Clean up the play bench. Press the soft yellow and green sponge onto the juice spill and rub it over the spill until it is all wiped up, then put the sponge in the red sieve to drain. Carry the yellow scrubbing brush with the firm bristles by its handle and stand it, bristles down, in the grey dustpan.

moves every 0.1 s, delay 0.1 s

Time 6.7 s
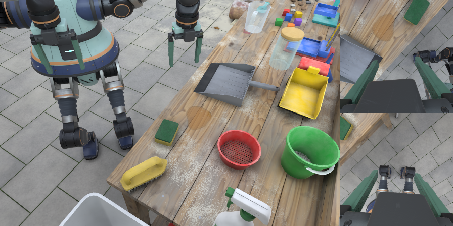C549 R430613390500600501403500475080e361565401 L519628419500600499403500475080e523573491

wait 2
L503501500499500500500
L507504501498500500500e501503506
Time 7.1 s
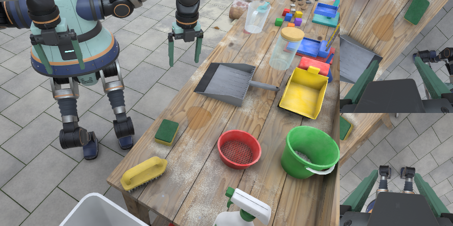C549 R430613390500600501403500475080e361565401 L519628419500600499403500475080e523573491

L510506501496499500500e502505510
L513508501495499500500e503508512
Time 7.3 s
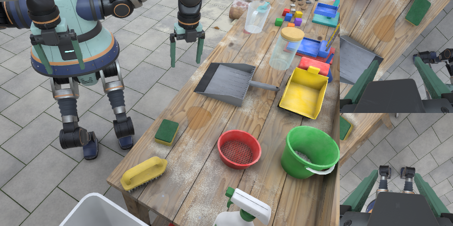C549 R430613390500600501403500475080e361565401 L521630419500600497403500475080e523574492

L516511501494500501500e504511514
L517515501492500501500e504514516
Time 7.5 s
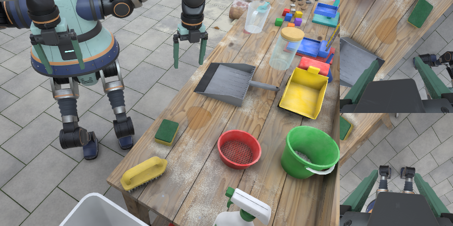C549 R430613390500600501403500475080e361565401 L524631419500600493403498474080e524576494

L516518499491501501500e504517517
L515521498491502501500e505521516
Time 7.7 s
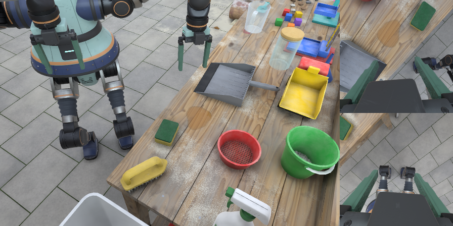C549 R430613390500600501403500475080e361565401 L528635419499599486403496475080e525579498

L513524495490503501500e505524515
L508526491489505501500e505526512
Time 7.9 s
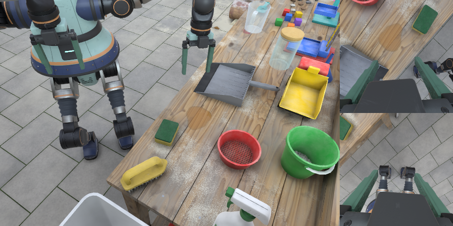C549 R430612390500600501403500475080e361565401 L531640419498598479403493477080e526584501

L503528487489507501500e505529507
L497528482489508500500e504528505
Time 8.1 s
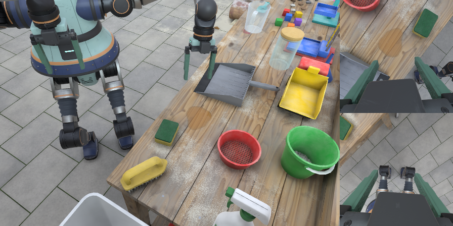C549 R430612390500600501403500475080e361565401 L533645416496596471402490482080e527589504

L491527478488510500500e504529500
L485524475489511500500e504528496
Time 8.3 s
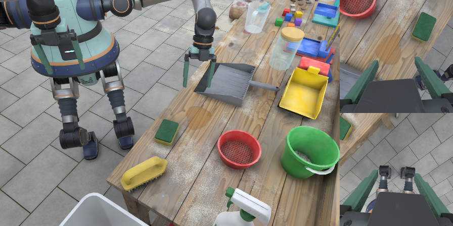C549 R430613390500600501403500475080e361565401 L532652412494593464401489489080e528596505

L480522472489512499500
L476520471489513499500e503523490
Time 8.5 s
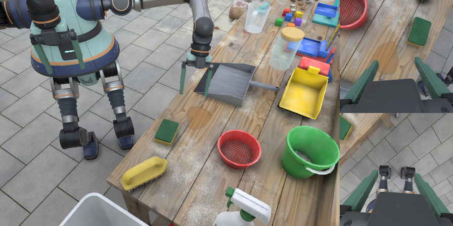C549 R430612390500600501403500475080e361565401 L528657406490590457401488499080e529602504

Re500498500 L473515470489513498500e502520487
L472510471490512497500e502516485
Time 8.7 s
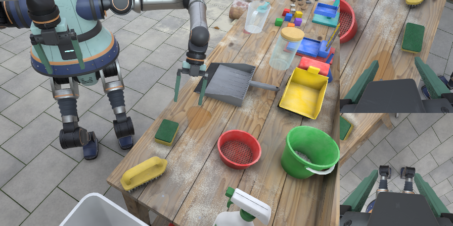C549 R430612390500600501403500475080e361565401 L523661400486586451401490510080e529608502

L471507473490512497500e501514485
L473506478492511498500e501509488
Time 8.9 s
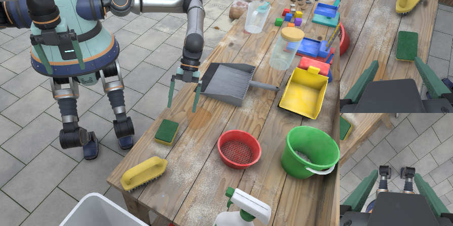C549 R430613390500600501403500475080e361565401 L518662395484583447402492517080e530611498

L478504482493510498500e500508488
L482501485494508498500e500506489
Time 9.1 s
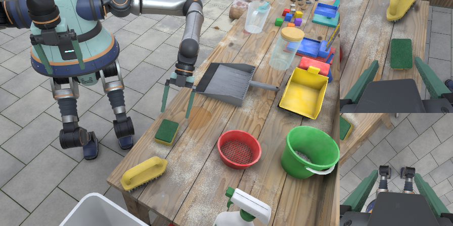C549 R430613390500600501403500475080e361565401 L511664389480579442404496528080e530614495

L486501491496505499500e500503493
L492499495498503499500e500501496
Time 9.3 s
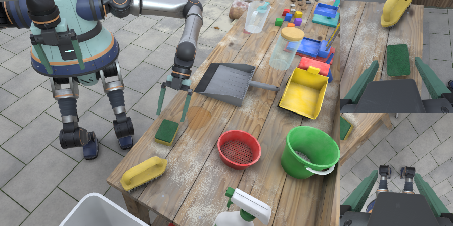C549 R430613390500600501403500475080e361565401 L507664386478577440406499533080e530615493

L497500498
hold
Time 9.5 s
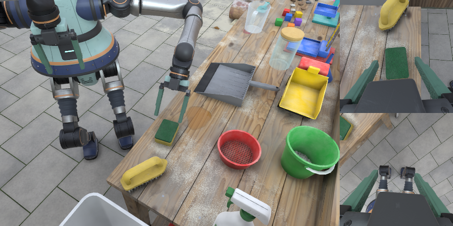C549 R430612390500600501403500475080e361565401 L505664385477577440406500535080e530615492

hold
hold
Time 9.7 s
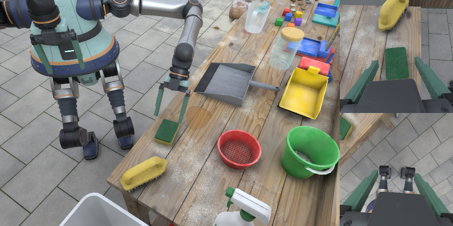C549 R430613390500600501403500475080e361565401 L506664385477577440406500535080e530616492

L500500499500501500500
L500500498499502500500
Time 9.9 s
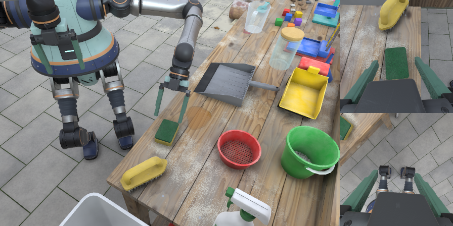C549 R430613390500600501403500475080e361565401 L506664385477577440406500535080e530616492

hold
L501500500
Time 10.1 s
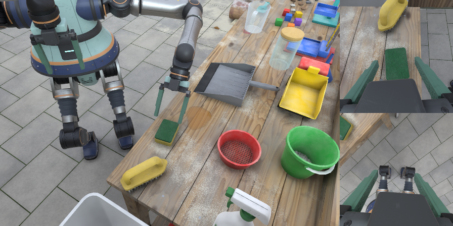C549 R430613390500600501403500475080e361565401 L505664385476576440407500537080e530616491

hold
hold
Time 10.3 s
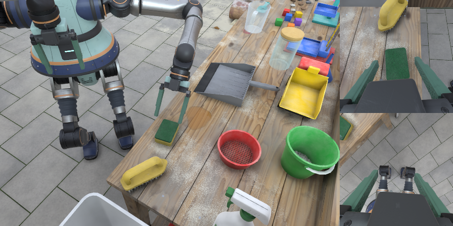C549 R430613390500600501403500475080e361565401 L506664385476576440407500537080e530616491

L500500500501500500500
hold
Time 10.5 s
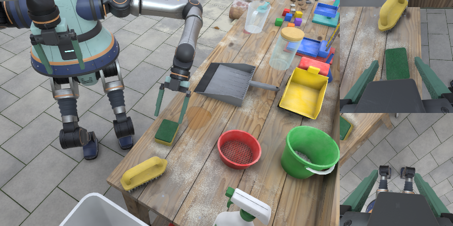C549 R430613390500600501403500475080e361565401 L506664385476576440407500537080e530616491

L500499500
hold
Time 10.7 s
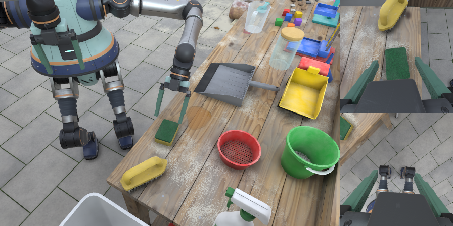C549 R430613390500600501403500475080e361565401 L506664385476577440407500537080e530616491

hold
hold
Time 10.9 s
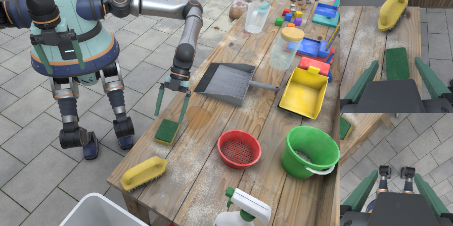C549 R430613390500600501403500475080e361565401 L506664385476577440407500537080e530616491

hold
L499501500500501501500
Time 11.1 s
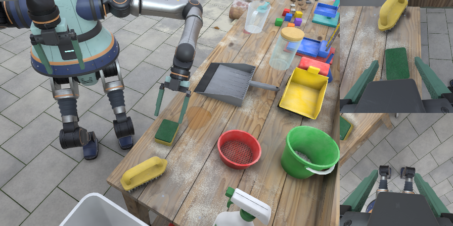C549 R430613390500600501403500475080e361565401 L506664385476577440407500537080e530616491

hold
L500501500500500500500
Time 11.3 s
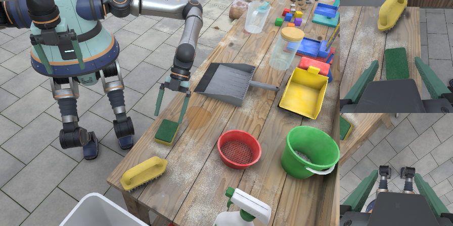C549 R430613390500600501403500475080e361565401 L506664385475577441407499538080e530616491

L500500500
hold
